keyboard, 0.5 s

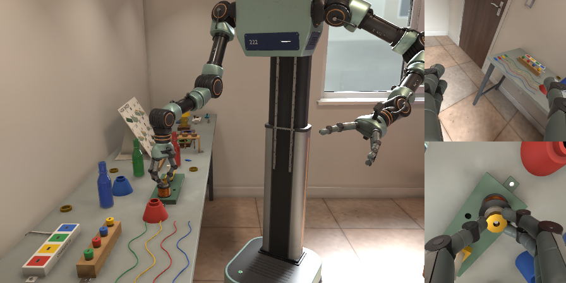R -192 492 1175, -3 100 -2, -78 -3 -63, 17, tips 0 -18 145, 12 16 146, -12 17 146. L 367 277 887, -79 29 -54, -61 -32 73, 126, tips 0 75 145, 12 -74 147, -12 -74 147. Base. Camera 577, -1 28 96, 100 2 0

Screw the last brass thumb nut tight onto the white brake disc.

R> s1 e60 x15
